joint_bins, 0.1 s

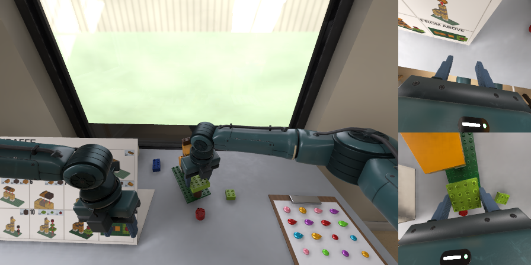R joints 89 12 -97 84 80 -74 47, 510 25 827, 20 10 -97, 46 -89 1, 62. L joints 118 54 -125 134 93 -70 75, 322 201 849, 0 -1 -100, 1 -100 1, 52. Torso joints 302. Base. Camera 119 4 1253, 85 4 -52, 4 -100 0

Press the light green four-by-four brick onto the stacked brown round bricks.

126 128 127 127 127 129 127 122 128 128 128 128 128 128 128 121 128 128 128 128
